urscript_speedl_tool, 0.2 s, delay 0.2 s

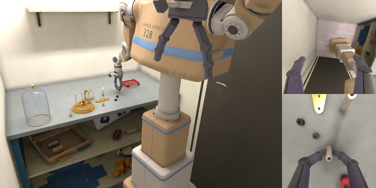R -151 662 1490, 0 100 -1, -62 1 79, 12, tips 0 -14 147, 0 15 147. L 96 138 466, 0 100 0, -65 0 76, 126, tips 0 75 146, 0 -74 147. Base. Camera 1507, 2 43 90, 100 -4 0

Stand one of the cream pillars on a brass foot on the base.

speedl(in_tool([0.004, 0.003, -0.043, 0.00, 0.00, 0.00]), a=5) # right
rq_move(255) # right
set_thumb([0.000, 0.021, -0.017]) # right
set_index([0.000, -0.033, -0.022]) # right
speedl(in_tool([0.000, 0.000, 0.000, 0.00, 0.00, 0.00]), a=5) # left
rq_move(0) # left
set_thumb([0.000, 0.000, 0.000]) # left
set_index([0.000, 0.000, 0.000]) # left
set_base([0.000, 0.000, 0.00])
